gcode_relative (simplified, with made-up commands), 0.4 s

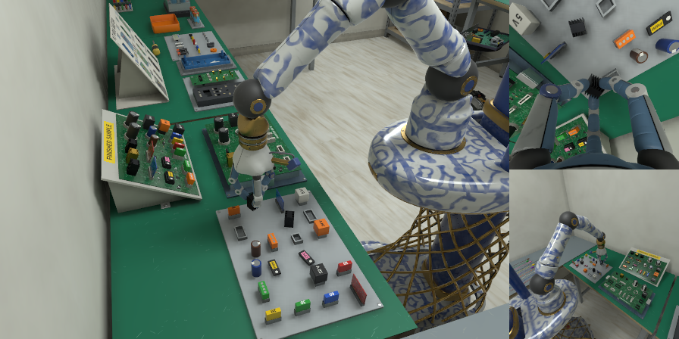R 553 124 90, 1 1 -100, 84 54 1, 20, tips 0 -17 146, 16 8 146, -17 9 146. Base. Camera 632 792 697, -10 -78 -62, -99 14 -2

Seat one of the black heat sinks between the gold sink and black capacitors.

G91 G1 X10.3 Y-60.6 Z14.1 A0.2 B-0.3 C15.5 S5.6
